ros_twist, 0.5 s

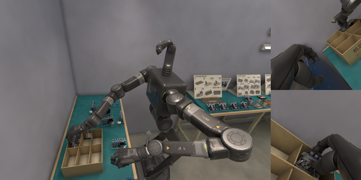R 630 97 893, 24 -6 -97, 97 -1 24, 9, tips 15 33 124, 24 57 126, 7 58 125, -10 43 56, -22 42 51. L 342 380 1016, 33 -7 -94, -92 20 -34, 42, tips 14 -19 124, 24 -75 125, 6 -75 125, -10 -40 66, -22 -40 59. Base. Camera 402 788 1686, -22 -84 -50, -98 21 8

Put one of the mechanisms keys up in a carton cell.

right_twist: {linear: {x: -0.001, y: 0.000, z: -0.029}, angular: {x: 0.01, y: 0.01, z: 0.00}}
right_gripper: {position: 0.000}
right_thumb: {thumb_x: 0.000, thumb_y: 0.000, thumb_z: 0.000}
right_index: {index_x: 0.000, index_y: 0.000, index_z: 0.000}
right_middle: {middle_x: 0.000, middle_y: 0.000, middle_z: 0.000}
right_ring: {ring_x: 0.000, ring_y: 0.000, ring_z: 0.000}
right_little: {little_x: 0.000, little_y: 0.000, little_z: 0.000}
left_twist: {linear: {x: -0.001, y: 0.000, z: 0.000}, angular: {x: 0.00, y: 0.00, z: 0.00}}
left_gripper: {position: 0.042}
left_thumb: {thumb_x: 0.000, thumb_y: 0.000, thumb_z: 0.000}
left_index: {index_x: 0.000, index_y: 0.000, index_z: 0.000}
left_middle: {middle_x: 0.000, middle_y: 0.000, middle_z: 0.000}
left_ring: {ring_x: 0.000, ring_y: 0.000, ring_z: 0.000}
left_little: {little_x: 0.000, little_y: 0.000, little_z: 0.000}
cmd_vel: {linear: {x: 0.000, y: 0.000}, angular: {z: 0.000}}
